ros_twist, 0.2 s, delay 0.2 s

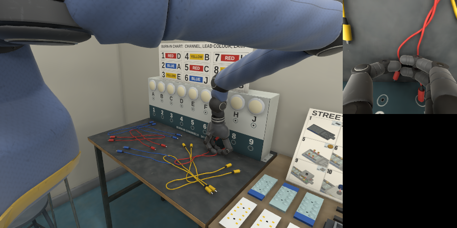R 751 -432 0, 11 -6 -99, 50 87 1, 0, tips 0 -9 154, 15 9 156, -15 12 156. Base. Camera -148 -495 511, 89 30 -33, 32 -95 -1

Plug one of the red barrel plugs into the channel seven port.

twist: {linear: {x: -0.002, y: -0.002, z: 0.057}, angular: {x: 0.00, y: 0.00, z: 0.00}}
gripper: {position: 0.000}
thumb: {thumb_x: 0.000, thumb_y: 0.006, thumb_z: 0.000}
index: {index_x: 0.000, index_y: -0.009, index_z: -0.001}
middle: {middle_x: 0.000, middle_y: -0.015, middle_z: 0.000}
cmd_vel: {linear: {x: 0.000, y: 0.000}, angular: {z: 0.00}}
